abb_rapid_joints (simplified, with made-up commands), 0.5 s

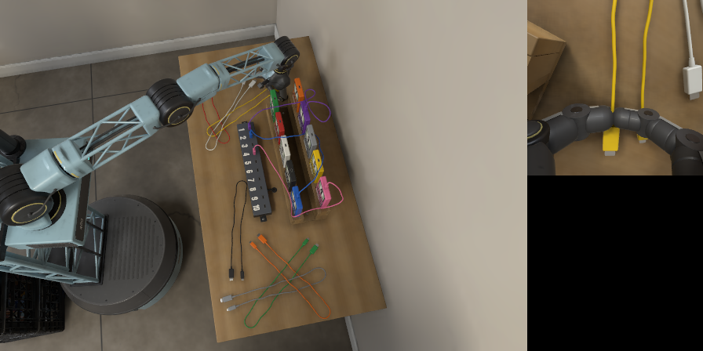R joints -33 84 1 24 5 78 -93, 823 528 17, -14 4 -99, -56 82 11, 0, tips 0 -14 157, 30 118 163, 0 6 160, -30 115 165. Torso joints 513. Base. Camera 737 -374 1420, 2 35 -94, 100 -6 0
MoveAbsJ [-32.5,83.6,1.1,23.6,5.5,78.3,-93.2], v10, fine, tool0;
g_MoveTo 0.0;
Set_thumb [0.0,-13.6,157.4];
Set_index [30.3,117.6,163.1];
Set_middle [0.0,6.4,159.7];
Set_ring [-30.3,114.9,164.6];
Set_torso [513.3];
Set_base [0.0,0.0,0.0];

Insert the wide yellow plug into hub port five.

MoveAbsJ [-30.8,83.0,3.3,23.7,7.6,79.3,-94.7], v30, fine, tool0;
Set_thumb [0.0,-7.5,154.5];
Set_index [30.3,104.7,171.4];
Set_middle [0.0,-1.7,154.9];
Set_ring [-30.3,99.4,174.5];
Set_base [-0.1,0.0,0.0];
